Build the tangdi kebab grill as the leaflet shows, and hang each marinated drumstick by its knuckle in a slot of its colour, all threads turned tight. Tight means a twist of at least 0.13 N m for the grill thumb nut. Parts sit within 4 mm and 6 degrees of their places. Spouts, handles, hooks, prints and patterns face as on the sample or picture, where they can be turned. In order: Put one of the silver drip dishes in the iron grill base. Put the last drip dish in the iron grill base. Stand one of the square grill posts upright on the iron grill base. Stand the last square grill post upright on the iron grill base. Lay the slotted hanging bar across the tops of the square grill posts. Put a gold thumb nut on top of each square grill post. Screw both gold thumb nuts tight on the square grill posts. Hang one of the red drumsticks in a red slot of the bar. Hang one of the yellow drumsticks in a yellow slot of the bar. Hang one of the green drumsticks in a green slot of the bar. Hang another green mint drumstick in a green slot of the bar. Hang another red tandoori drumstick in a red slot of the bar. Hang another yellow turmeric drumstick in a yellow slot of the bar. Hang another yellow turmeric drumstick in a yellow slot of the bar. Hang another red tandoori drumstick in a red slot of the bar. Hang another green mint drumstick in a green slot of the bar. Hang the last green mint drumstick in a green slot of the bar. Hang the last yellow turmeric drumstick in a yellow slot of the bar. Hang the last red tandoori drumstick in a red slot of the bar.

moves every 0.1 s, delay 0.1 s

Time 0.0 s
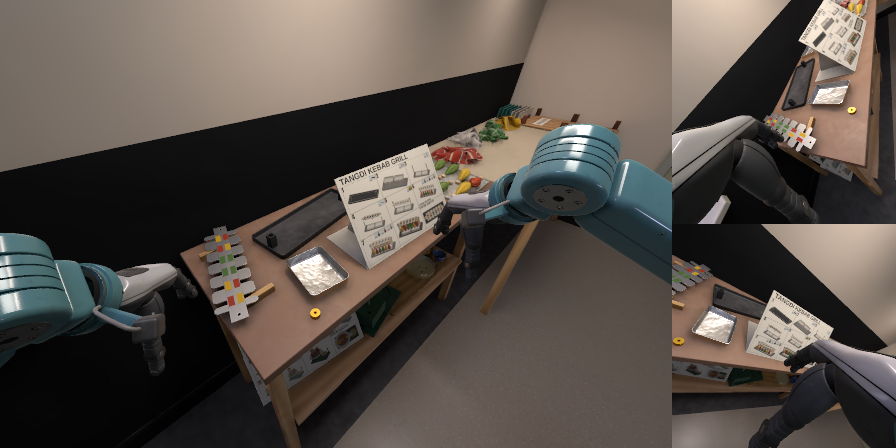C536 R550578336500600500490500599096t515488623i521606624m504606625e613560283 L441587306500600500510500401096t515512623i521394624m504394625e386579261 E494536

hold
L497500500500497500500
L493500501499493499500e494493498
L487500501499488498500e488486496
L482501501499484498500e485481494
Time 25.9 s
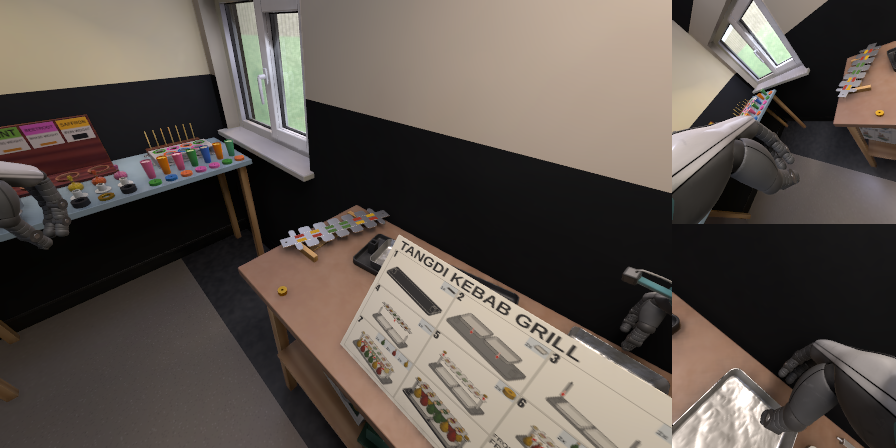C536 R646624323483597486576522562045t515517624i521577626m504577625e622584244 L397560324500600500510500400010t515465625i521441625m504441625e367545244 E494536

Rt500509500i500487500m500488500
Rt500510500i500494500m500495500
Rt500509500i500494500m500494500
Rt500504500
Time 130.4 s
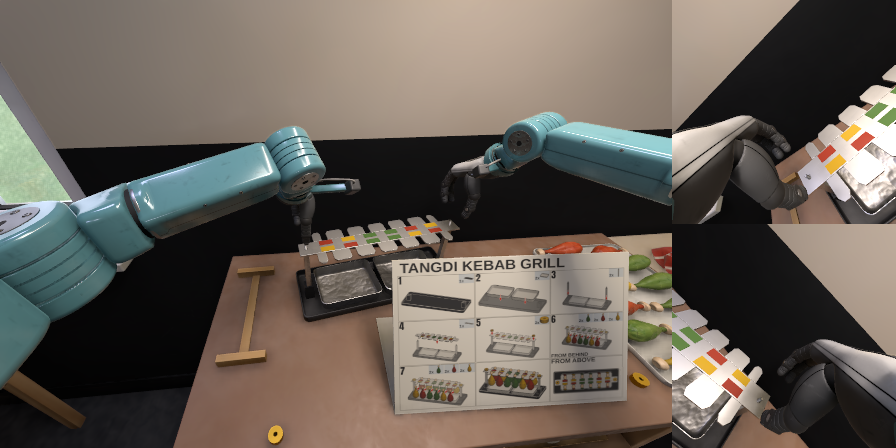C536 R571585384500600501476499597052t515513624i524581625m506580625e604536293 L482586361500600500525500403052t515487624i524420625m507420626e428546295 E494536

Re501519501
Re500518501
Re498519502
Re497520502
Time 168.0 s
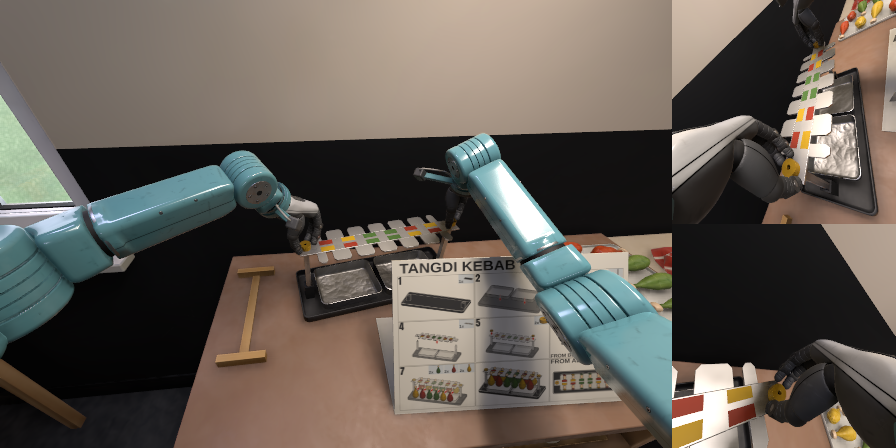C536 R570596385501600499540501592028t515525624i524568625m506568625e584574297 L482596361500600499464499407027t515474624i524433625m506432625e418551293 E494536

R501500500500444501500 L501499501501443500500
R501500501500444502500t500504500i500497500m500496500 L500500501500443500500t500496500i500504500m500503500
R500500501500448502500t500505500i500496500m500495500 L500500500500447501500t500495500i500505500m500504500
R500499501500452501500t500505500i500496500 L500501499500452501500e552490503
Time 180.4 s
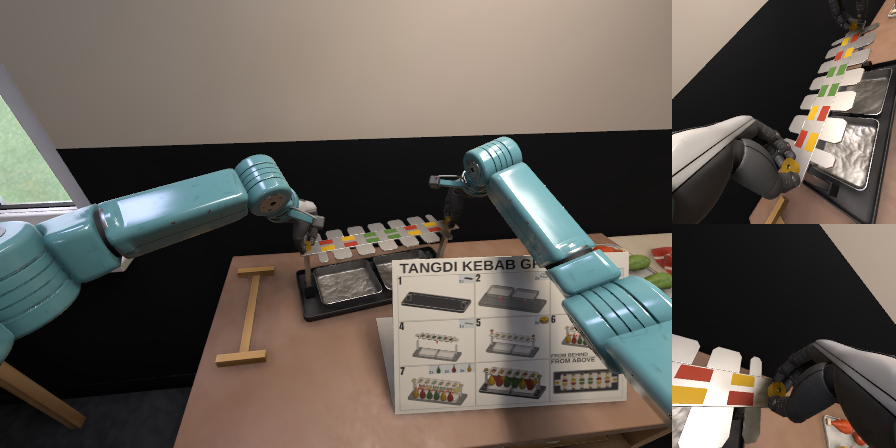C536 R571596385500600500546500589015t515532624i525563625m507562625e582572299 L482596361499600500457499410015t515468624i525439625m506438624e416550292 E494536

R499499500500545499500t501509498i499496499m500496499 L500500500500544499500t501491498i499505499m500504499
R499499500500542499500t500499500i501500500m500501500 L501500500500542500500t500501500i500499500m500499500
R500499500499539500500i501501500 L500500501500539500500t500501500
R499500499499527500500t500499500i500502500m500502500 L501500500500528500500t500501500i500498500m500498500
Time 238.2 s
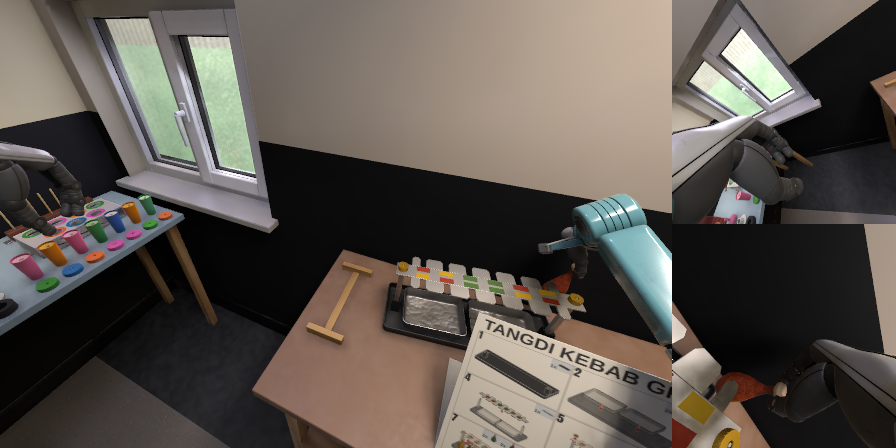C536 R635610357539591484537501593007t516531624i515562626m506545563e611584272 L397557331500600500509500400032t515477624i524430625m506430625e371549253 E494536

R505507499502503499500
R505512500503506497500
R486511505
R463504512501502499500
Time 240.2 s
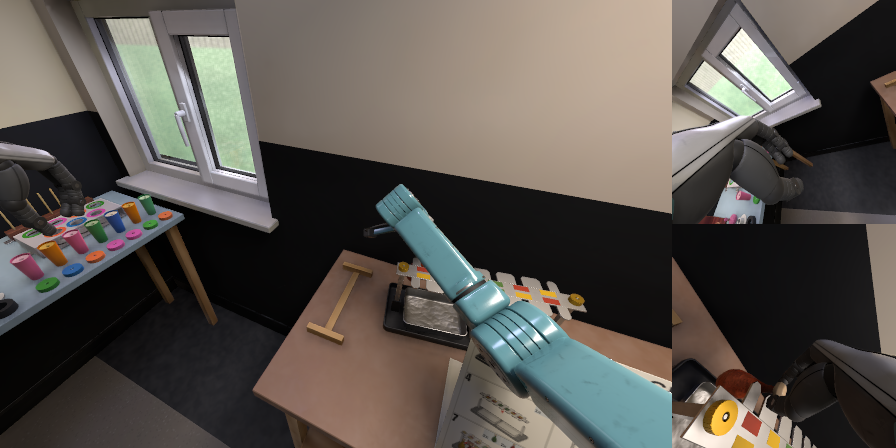C536 R555615372540590484542497591007t516531624i515561625m506545562e560587296 L397557331500600500509500400032t515477624i524430625m506430625e371549253 E494536

R496502489
hold
R500500499
hold
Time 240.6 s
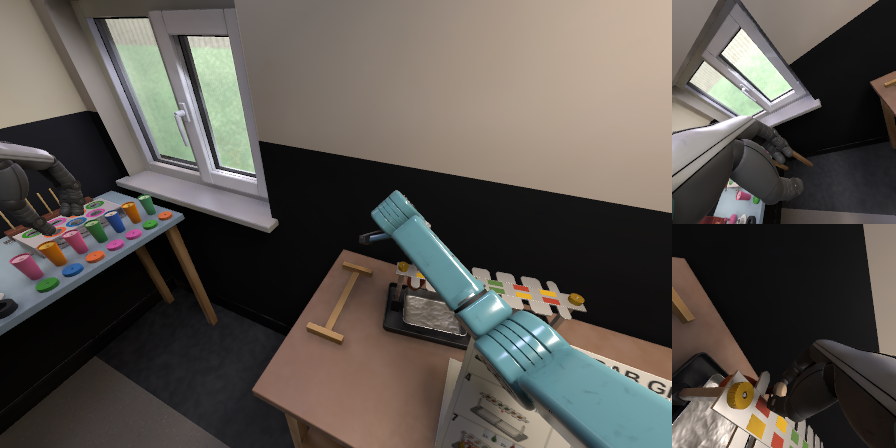C536 R554615370540590484542497591007t516531624i515561625m506545562e562589295 L397557331500600500509500400032t515477624i524430625m506430625e371549253 E494536

hold
hold
hold
R500501500
R500502500t501506498i501494498
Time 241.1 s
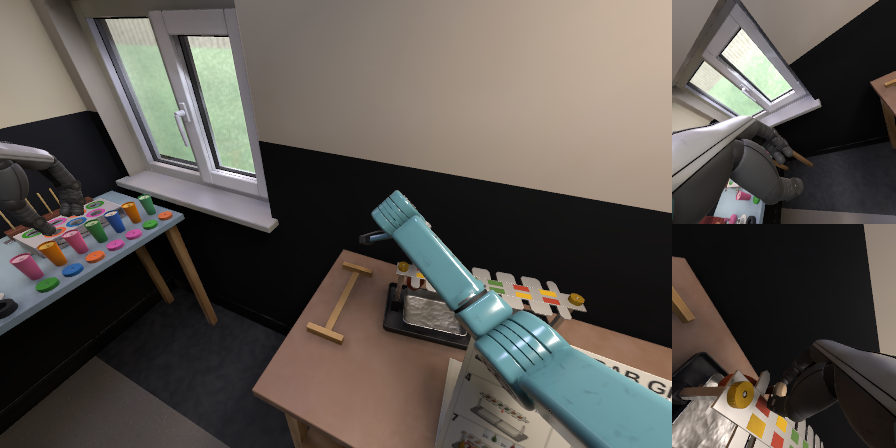C536 R555616370540590484542497591007t516531624i515561625m506545562e562589294 L397557331500600500509500400032t515477624i524430625m506430625e371549253 E494536

Rt500502500i500498500
Rt500499500i500501500
Rt500499500i500501500
Rt500498500i500501500
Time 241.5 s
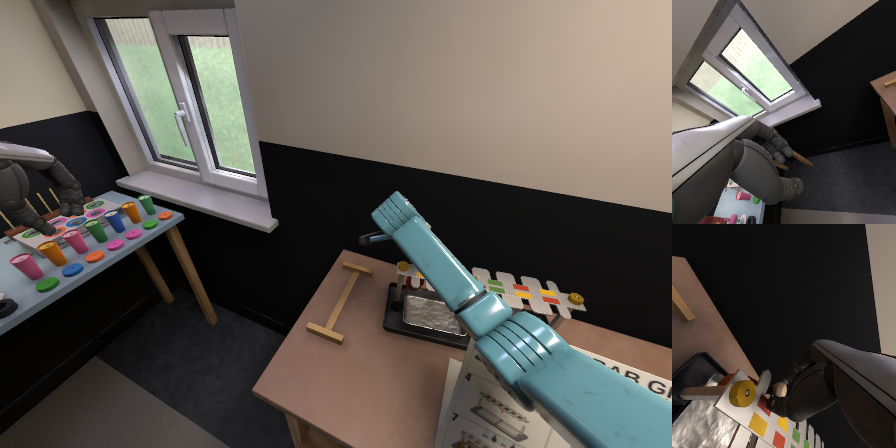C536 R555616370540590484542497591009t516530625i515563626m506545562e562589294 L397557331500600500509500400032t515477624i524430625m506430625e371549253 E494536

Rt500497500i500502500
Rt500494500i500506500m500500502
Rt500493500i500508500
Rm500500505
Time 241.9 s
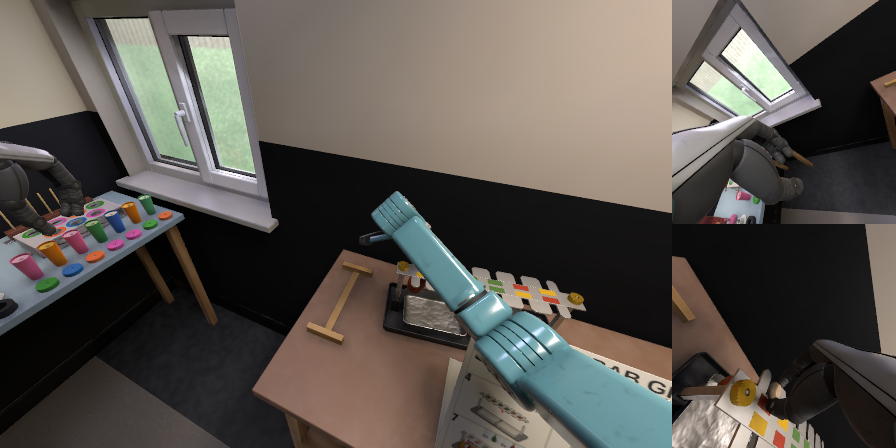C536 R555616370540590484542497591015t516526625i515567626m506545563e562589294 L397557331500600500509500400032t515477624i524430625m506430625e371549253 E494536

Rm500500506
Rt500499500m500500506
Rm500500506
R500499500m500500502
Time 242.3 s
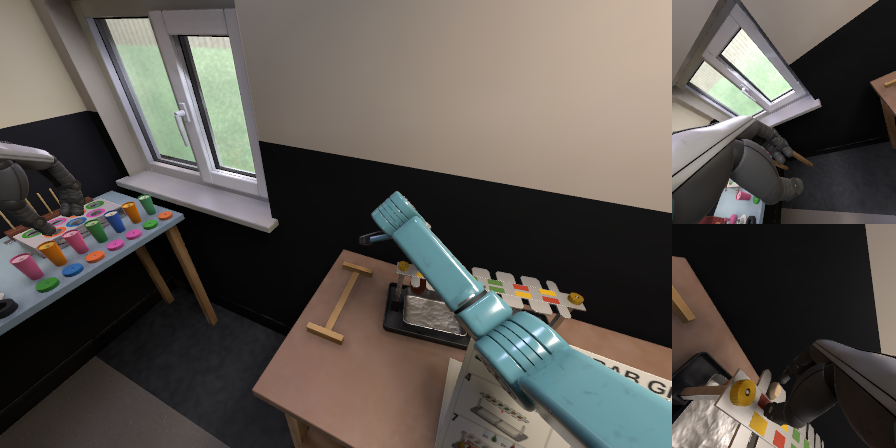C536 R554616370540590484542497591021t515522625i515572626m506544570e562589294 L397557331500600500509500400032t515477624i524430625m506430625e371549253 E494536

R500491500m500500502
R502482499m500500502
R510476497501498503500
R519475495501496507500
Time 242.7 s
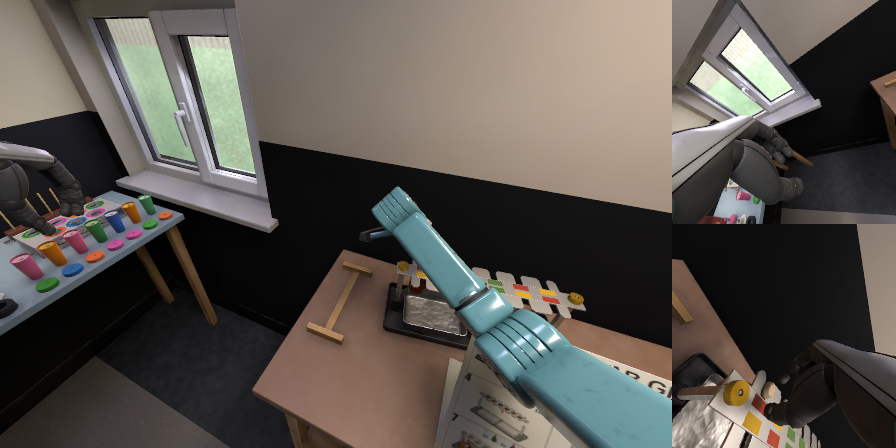C536 R556610370539591485542497591021t515522625i515572626m506544573e564588295 L397557331500600500509500400032t515477624i524430625m506430625e371549253 E494536

R526479494501494511500m500499501
R528485493502493512500
R524491494502494509500
R517494495501496506500
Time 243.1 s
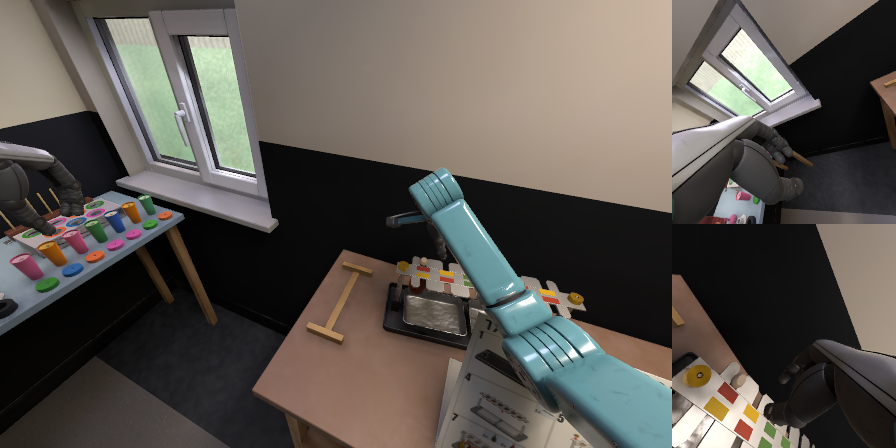C536 R565603367527596490534500594021t515522625i515572626m506543574e575590291 L397557331500600500509500400032t515477624i524430625m506430625e370549253 E494536

R508497498500498504500
hold
hold
hold
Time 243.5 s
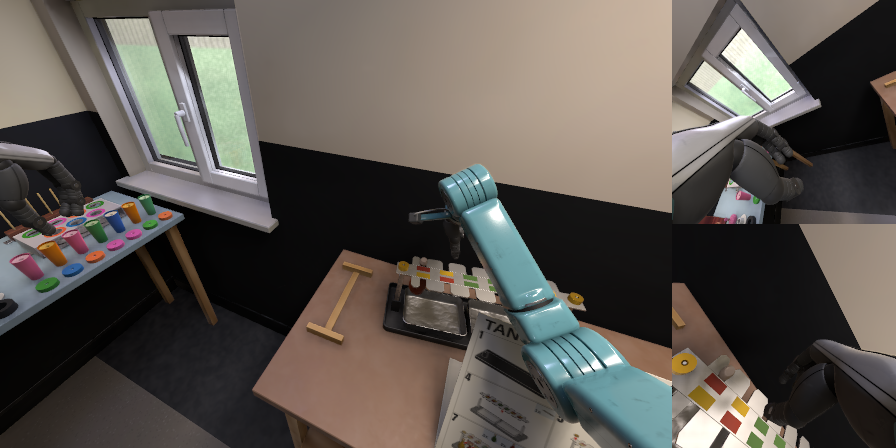C536 R568602367523597491532501595021t515522625i515572626m507543574e577591291 L397557331500600500509500400032t515477624i524430625m506430625e371549253 E494536

R500500500
B498497499
B493487494
B487474488
B481462483
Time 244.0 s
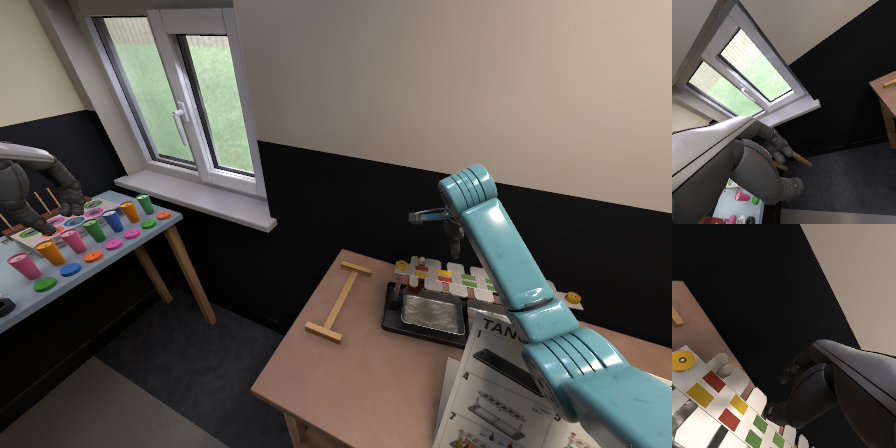C537 R568602366523597491532501595021t515522625i515572626m507543574e581591289 L397558331500600500509500400032t515477624i524430625m506430625e374549253 E494536

B476454479
B473449477
B473449476
B475453478
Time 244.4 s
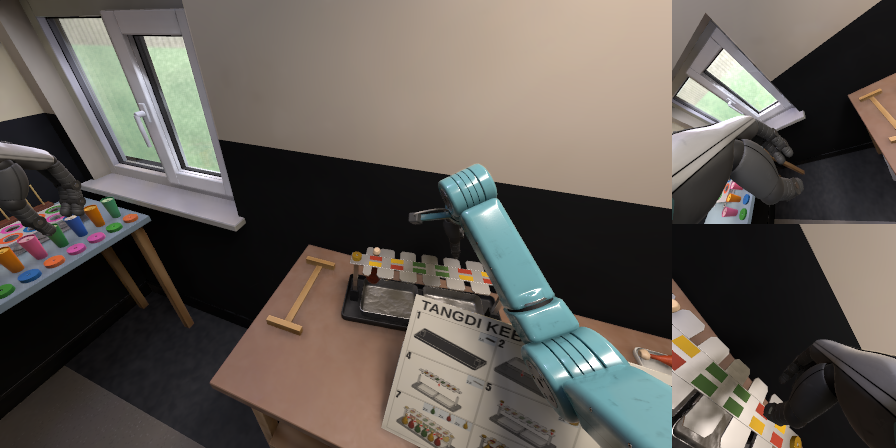C536 R568602367523597491532501595021t515522625i515572626m507543574e580591289 L397557331500600500509500400032t515477624i524430625m506430625e374549253 E494536

B479460482
B485471487
B491484492
B496493496
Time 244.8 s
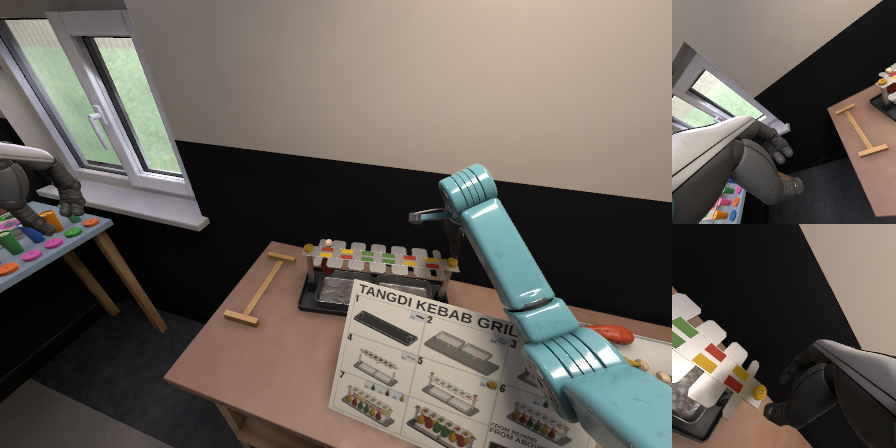C536 R568602367522597491532501595021t515522625i515572626m507543574e576591290 L396557331499600500509500400032t515477624i524430625m506430625e370549253 E494536

B497489495
B493476490
B487462483
B483451479
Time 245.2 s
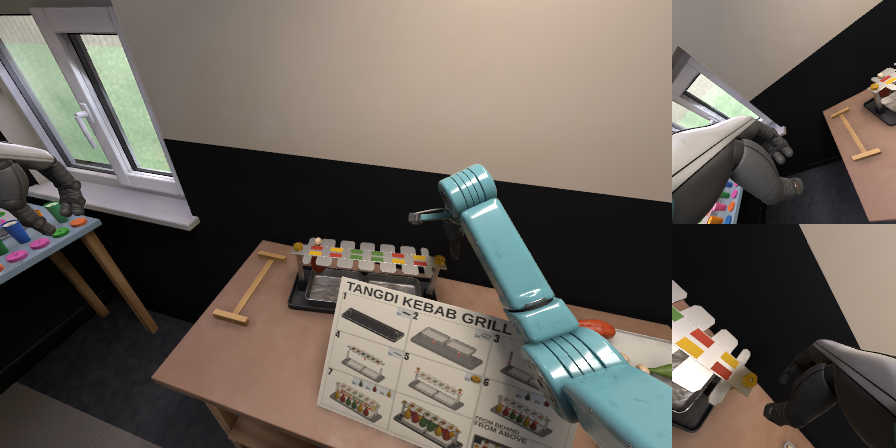C537 R568602366523597491532501595021t515522625i515572626m507543574e581591289 L397558331500600500509500400032t515477624i524430625m506430625e375549253 E494536

B481445476
B480445476
B481448477
B484455481
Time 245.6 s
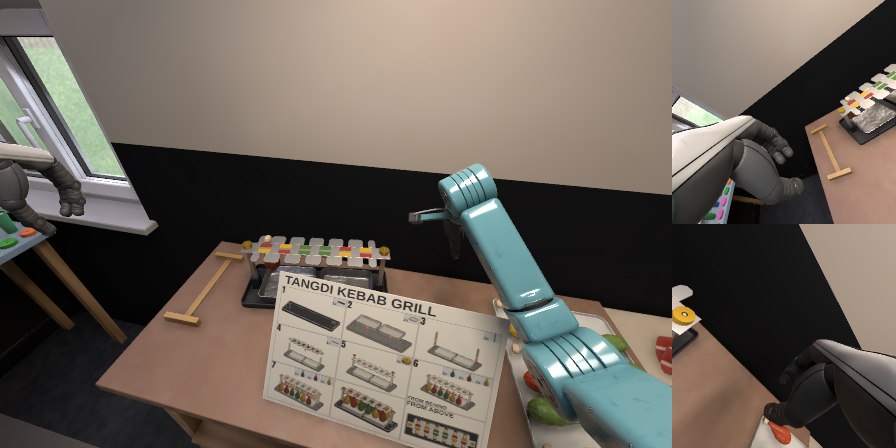C537 R568602367523597491532501595021t515522625i515572626m507543574e580591289 L397557331500600500509500400032t515477624i524430625m506430625e373549253 E494536

B488465485
B493479490
B497492496
hold
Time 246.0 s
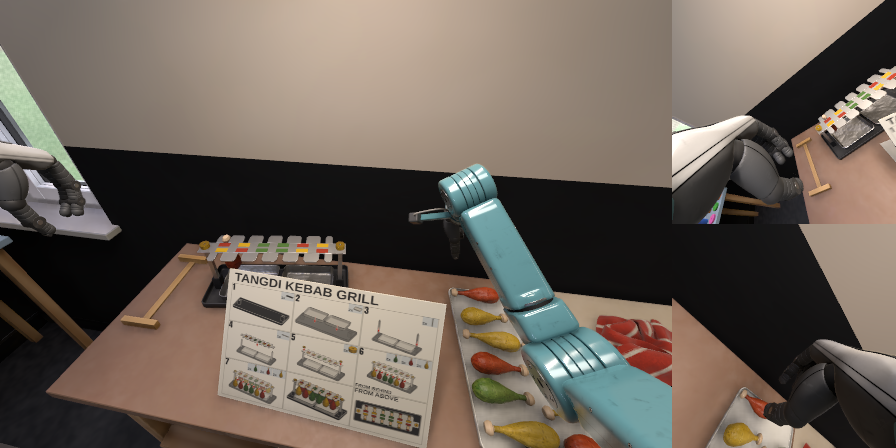C536 R568603367522597491532501595021t515522625i515572626m507543574e576591291 L396557331499600500509500400032t515477624i524430625m506430625e370549253 E494536

hold
hold
hold
hold
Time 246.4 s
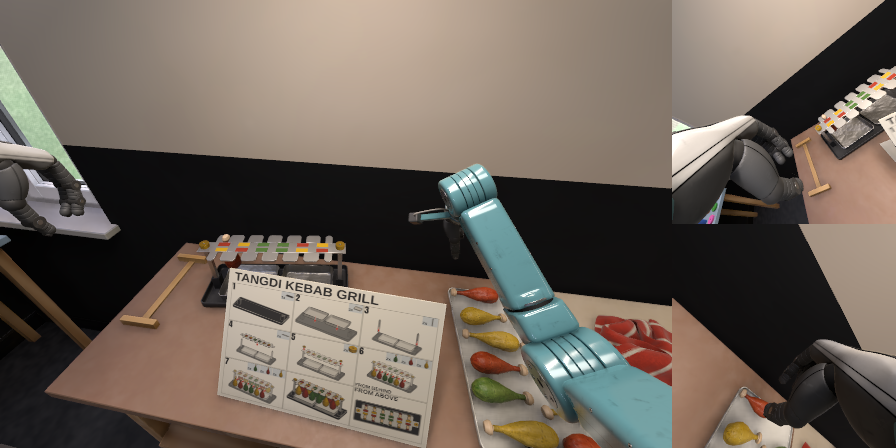C536 R568602367523597491532501595021t515522625i515572626m507543574e577591291 L397557331500600500509500400032t515477624i524430625m506430625e371549253 E494536

hold
hold
hold
R510508498501498504500
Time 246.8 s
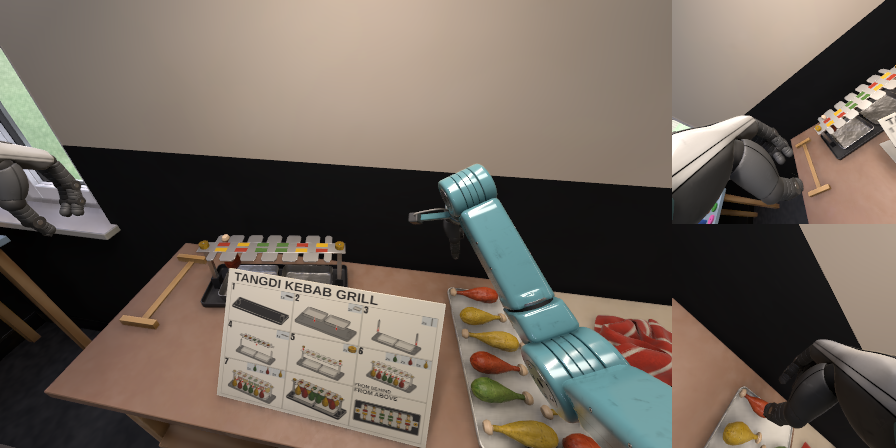C536 R568602367523597491532501595021t515522625i515572626m507543574e577591291 L397557331500600500509500400032t515477624i524430625m506430625e371549253 E494536

R520517495501496508500
R532527492502493512500
R539533490502492515500
R542536489503491516500
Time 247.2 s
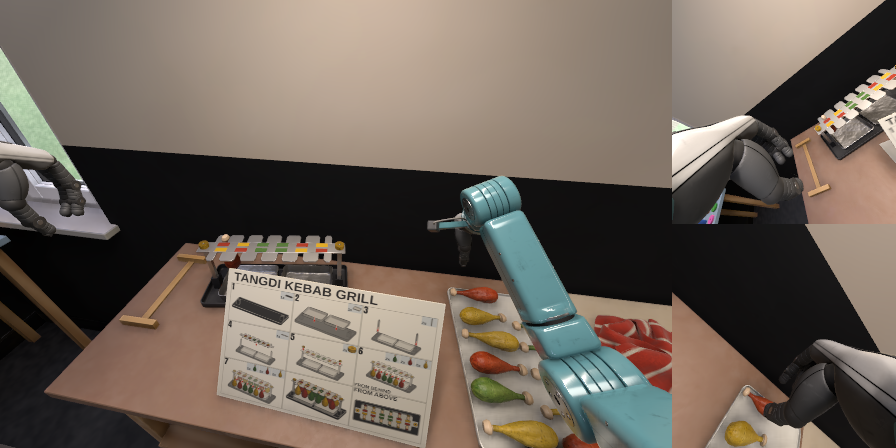C536 R577611365511599494524503597021t515522625i515572626m507543574e586597280 L397557331500600500509500400032t515477624i524430625m506430625e371549253 E494536

R543537489503491516500
R543537490503491516500
R543536490503491516500
R542536490503491516500
